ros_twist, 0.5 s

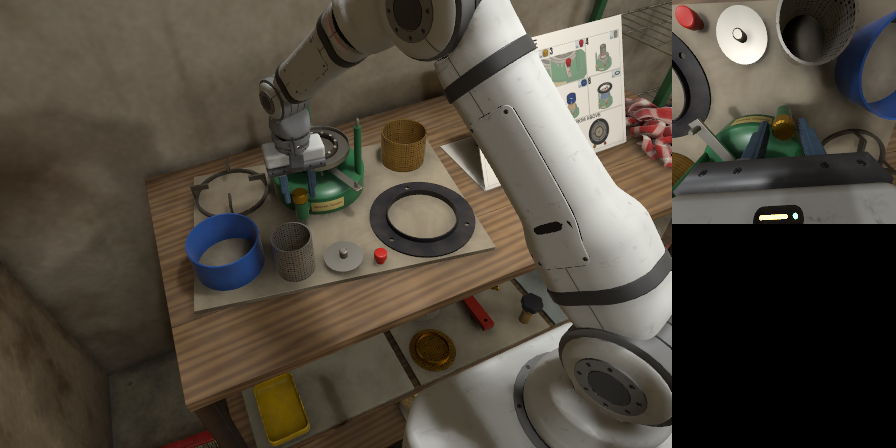R 624 183 98, 0 0 -100, 13 99 0, 41. Base. Camera -30 349 697, 65 -24 -72, -39 -92 -5

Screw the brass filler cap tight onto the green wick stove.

twist: {linear: {x: 0.000, y: -0.002, z: 0.000}, angular: {x: -0.01, y: -0.01, z: 1.97}}
gripper: {position: 0.041}
cmd_vel: {linear: {x: 0.000, y: 0.000}, angular: {z: 0.000}}
